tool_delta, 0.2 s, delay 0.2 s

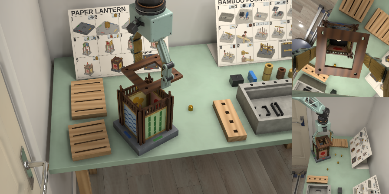R 12 761 995, 1 100 1, -56 -1 83, 151. Base. Camera 1019, -1 66 75, 100 1 0

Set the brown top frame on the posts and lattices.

R536488523500503499487 B500500500
